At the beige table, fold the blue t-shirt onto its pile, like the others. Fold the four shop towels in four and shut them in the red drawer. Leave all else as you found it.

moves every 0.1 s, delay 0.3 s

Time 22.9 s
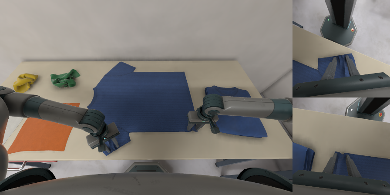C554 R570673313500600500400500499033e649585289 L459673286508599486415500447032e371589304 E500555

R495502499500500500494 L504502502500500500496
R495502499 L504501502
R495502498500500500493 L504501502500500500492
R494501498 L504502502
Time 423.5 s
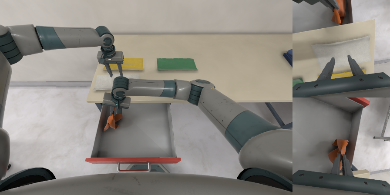C555 R455664331464593500407464500008e561605327 L456641387499599510400499501053e393551328 E500555

R530524500500500513500e551518476
R530524499500500513500
R530524500500500514500
R530524500500500514500
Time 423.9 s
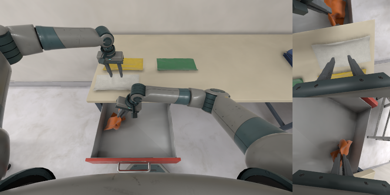C555 R463672331451587500413451500008e578613321 L456641387499600510400499501053e393551328 E500555

R530523500500501513500
R530521501501501512500
R529518501501501510500
R526515501501500508500
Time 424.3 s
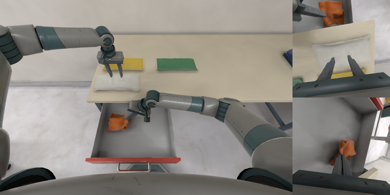C555 R472680332439579499421439500004e593618312 L456641387499600510400499501053e393551328 E500555

R521511500500500506500
R516508500500500504500
hold
hold
